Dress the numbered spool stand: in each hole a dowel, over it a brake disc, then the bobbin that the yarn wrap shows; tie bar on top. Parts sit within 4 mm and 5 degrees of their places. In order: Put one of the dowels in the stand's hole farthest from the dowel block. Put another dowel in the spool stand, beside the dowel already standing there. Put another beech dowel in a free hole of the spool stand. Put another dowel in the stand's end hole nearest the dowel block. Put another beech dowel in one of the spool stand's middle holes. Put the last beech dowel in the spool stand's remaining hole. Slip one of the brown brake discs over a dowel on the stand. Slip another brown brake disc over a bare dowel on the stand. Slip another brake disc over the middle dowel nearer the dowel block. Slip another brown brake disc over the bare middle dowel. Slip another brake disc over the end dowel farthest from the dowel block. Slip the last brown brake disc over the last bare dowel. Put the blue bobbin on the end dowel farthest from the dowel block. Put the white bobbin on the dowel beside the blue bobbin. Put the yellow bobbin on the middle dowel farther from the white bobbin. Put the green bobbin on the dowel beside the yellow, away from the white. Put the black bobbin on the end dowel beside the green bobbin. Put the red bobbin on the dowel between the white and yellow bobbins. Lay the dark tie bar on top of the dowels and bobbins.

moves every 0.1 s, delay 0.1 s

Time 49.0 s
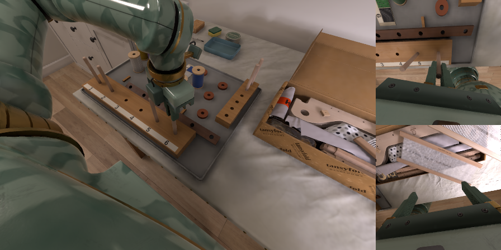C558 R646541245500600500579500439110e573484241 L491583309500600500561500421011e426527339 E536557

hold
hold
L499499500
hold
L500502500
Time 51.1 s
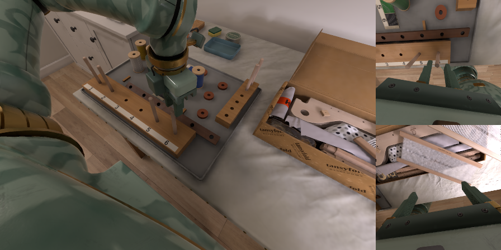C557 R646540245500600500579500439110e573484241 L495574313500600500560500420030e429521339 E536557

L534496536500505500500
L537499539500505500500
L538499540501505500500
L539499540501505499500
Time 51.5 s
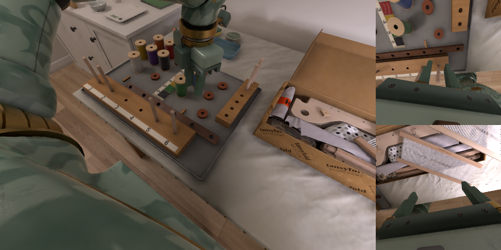C558 R646540245500600500579500439110e573484241 L510572328499600499554500416030e441522341 E536557

L538499540501505499500
L538500540501505500500
L538500540501505500500
L538500540501505499500
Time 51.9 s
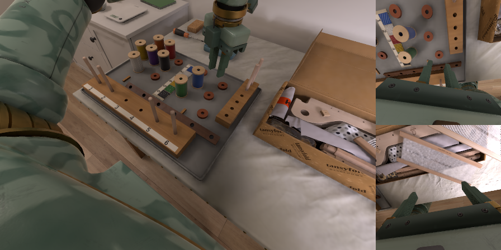C558 R646540245500600500579500439110e573484241 L527571345499600499548500412030e458524341 E536557

L535501537501505499500
L529504530501504499500
L521507522
L511508513502501500500
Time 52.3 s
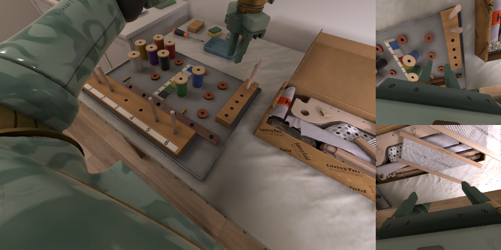C558 R646541245500600500579500439110e573484241 L540572359500600499542499409030e474527338 E536557

L504507506
hold
L500501500
hold
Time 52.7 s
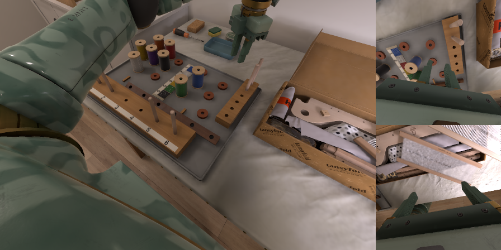C558 R646540245500600500579500439110e573484241 L543575362499600500542500409030e476528337 E536557

hold
hold
B502495500
B506488500
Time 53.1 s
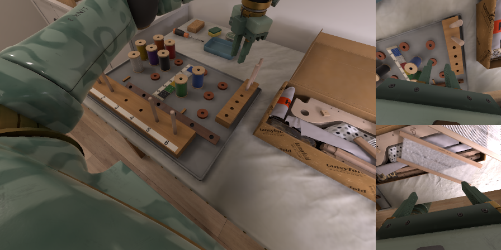C558 R646540245500600500579500439110e574484241 L543575362500600500542500409030e476528337 E536557

B511480500
B513476500
B514474500
B513476500
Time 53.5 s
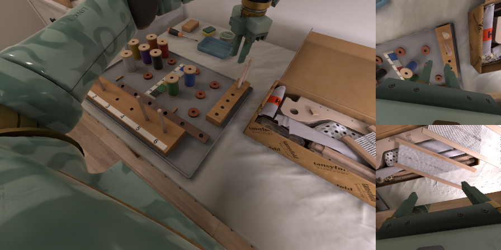C558 R646541245500600500579500439110e573484241 L543575362499600500542500409030e475529337 E536557

B510481500
B506488500
hold
hold
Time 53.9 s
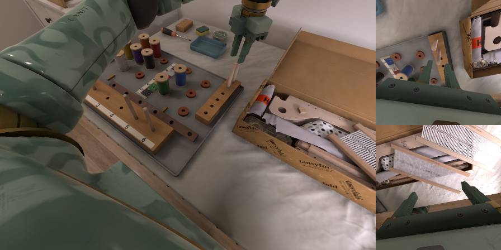C557 R646541245499600500579500439110e573484241 L543575362499600500542501409030e475528337 E536557

hold
hold
hold
hold
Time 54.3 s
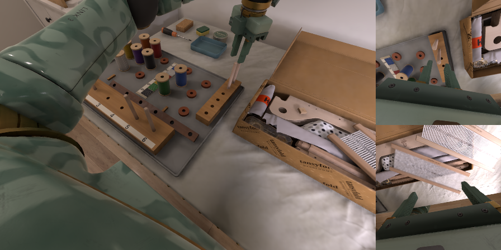C558 R646541245500600500579500439110e573484241 L543575362499600500542500409030e475528337 E536557

hold
L500503499
L500508499
L500515500
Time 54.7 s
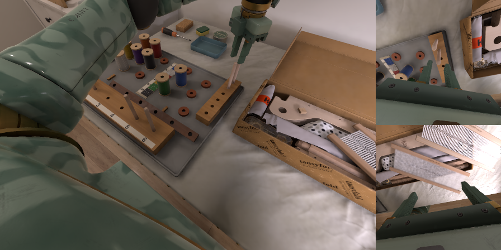C558 R646541245500600500579500439110e573484241 L543577362499600500542500409030e475530338 E536557

L501521500500500499500
L501523499
L500521499
L499515500
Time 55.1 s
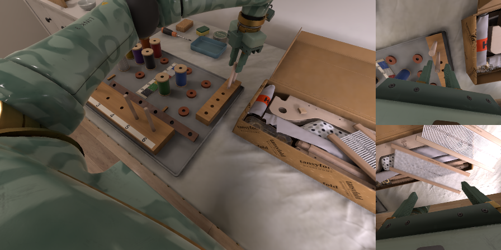C558 R646541245500600500579500439110e573484241 L543586362500600500542500409030e475535338 E536557

L499509500
hold
hold
hold
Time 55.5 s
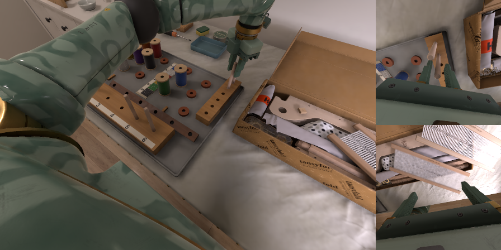C558 R646541245500600500579500439110e573484241 L543589362500600500542500409030e475537338 E536557

L500499500500500500470
hold
L500500499
hold
L499496499
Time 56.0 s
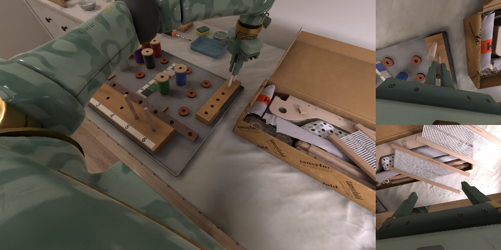C558 R646541245500600500579500439110e573484241 L543589362500600500542500409011e475537338 E536557

L499490500
L499480500
L499469499
L493464499
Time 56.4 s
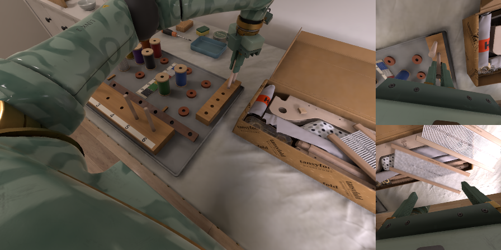C558 R646541245500600500579500439110e573484241 L543583362500600500542500409011e475532338 E536557

L483468498500499500500
L469478496500498500500
L456488494499498500500
L448495492499497501500
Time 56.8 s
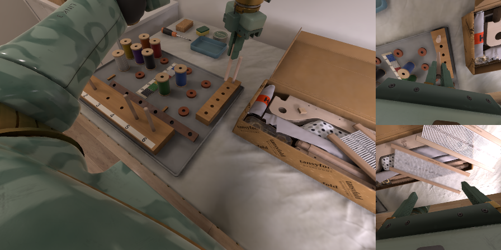C558 R646541245500600500579500439110e573484241 L533571361501600501543501410011e461526341 E536557

L445498492499497501500
L444498492499497501500
L444498492499497500500
L444498491499497500500
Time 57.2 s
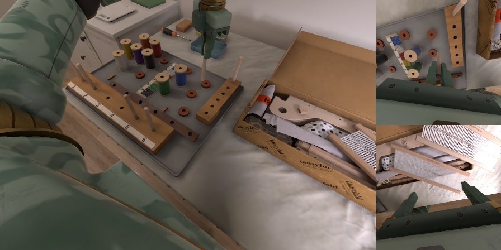C558 R646541245500600500579500439110e573484241 L510570358500600501547500412011e437526341 E536557

L444499491499497501500
L444500492499497501500
L443500492499497501500
L444501493499497501500
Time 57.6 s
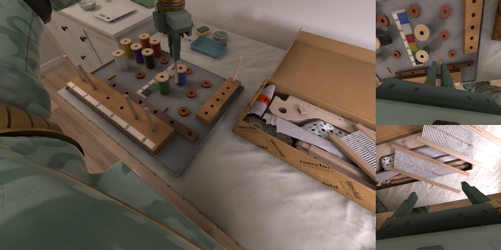C558 R646541245500600500579500439110e573484241 L486570355501600500551500414011e415528335 E536557

L444502493500497501500
L444502493500497501500
L444502492499496500500
L444503492499497500500
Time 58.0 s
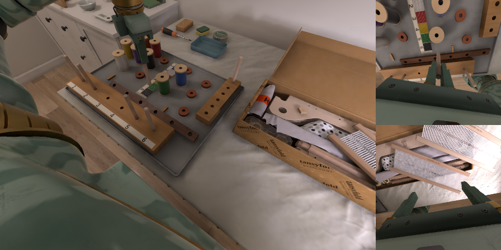C558 R646541245500600500579500439110e573484241 L462570353500600500555500417011e395533322 E536557

L444503493500497501500
L446503494500497501500
L449505493499497501500
L457508494
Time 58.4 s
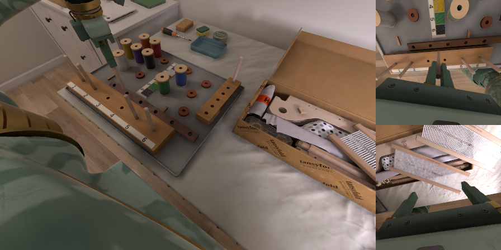C558 R646541245500600500579500439110e573484241 L438572350501600500559500419011e382539306 E536557

L469511496500498501500
L481511498e493510486
L492509499
L498506499500500500500
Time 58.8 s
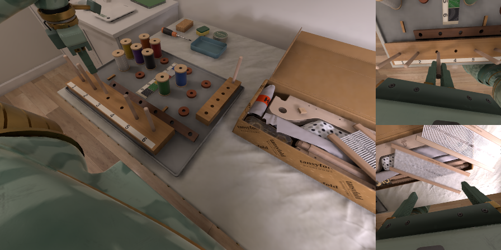C557 R646540245500600500579500439110e573483241 L427576349500600500561500421011e378542299 E536557

hold
hold
hold
hold
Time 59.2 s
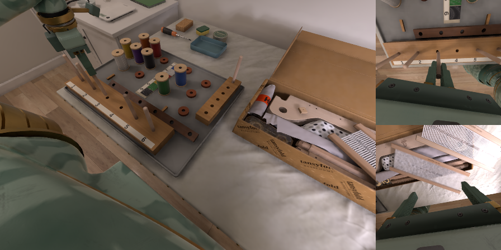C557 R645540245500600500579500439110e573483240 L426577349500600500561500421011e378542299 E536557

hold
hold
L498502500
L496506501
L497509500
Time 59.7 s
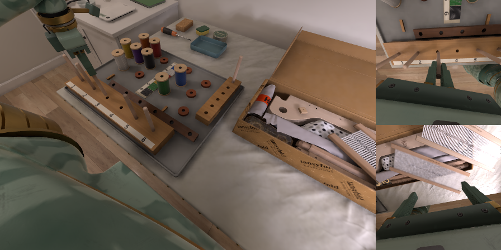C558 R645540245500600500579500439110e573483240 L426578349500600500561500421011e378542298 E536557

L498509500
L500509499
L500507500
hold
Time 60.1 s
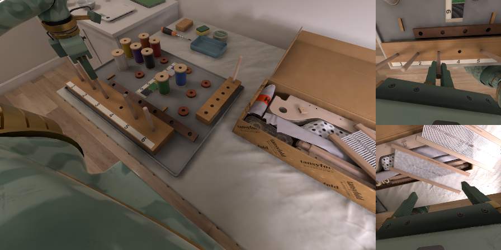C558 R645540245500600500579500439110e573483240 L425582349500600500561500421011e378543297 E536557

hold
L500500499
hold
hold
L500502500
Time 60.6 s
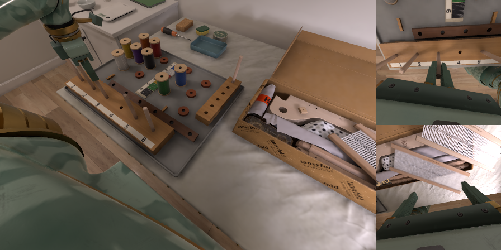C558 R645540245500600500579500439110e573483240 L425583349500600500561500421011e377543297 E536557

L500504499
L499508499
L499510499
L500508500
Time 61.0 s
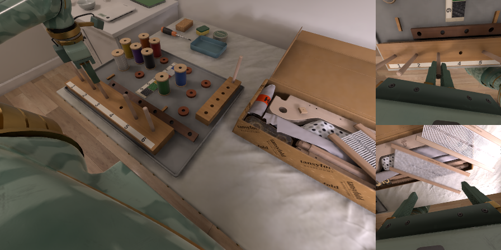C558 R645540245500600500579500439110e573483240 L425586349500600500561500421011e377544297 E536557

Re500499500 L500505500500500500519e500505500
hold
L500500499
L500500499
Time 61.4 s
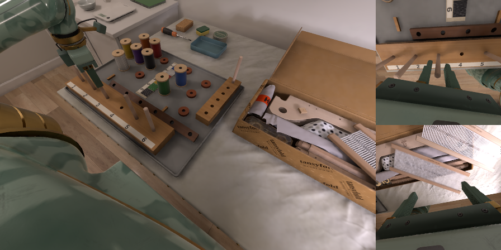C557 R646540245500600500579500439110e573484241 L425588349500600500561500421030e378546297 E536557

L500499499
L500494500
L500487500
L500475500
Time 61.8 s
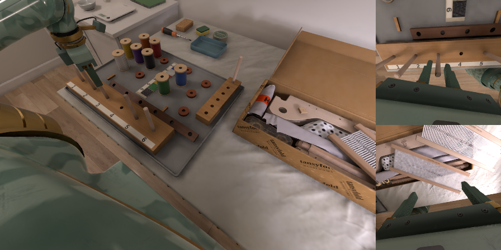C558 R646540245500600500579500439110e573484241 L426585349500600500561500421030e378545297 E536557

L501466500
L508466502
L518473503500501499500
L531482506501502499500
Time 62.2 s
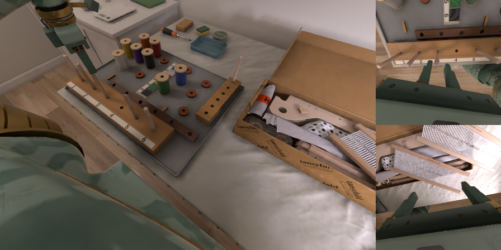C558 R646540245500600500579500439110e573484241 L429572350501600500560500420030e380540302 E536557

L542491508501503499500
L549497509501503499500
L552500509501502498500
L553501509502502497500
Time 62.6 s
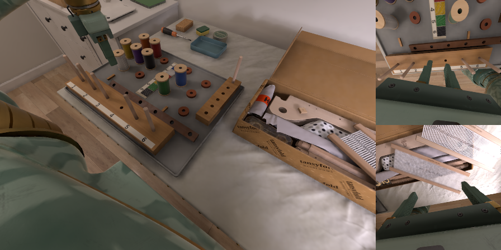C558 R646540245500600500579500439110e573484241 L450570353502600501557500418030e390535316 E536557

L553500509502503497500e531489531
L552500509502503498500e532487529
L552500509502503498500e536487527
L553500510502503498500
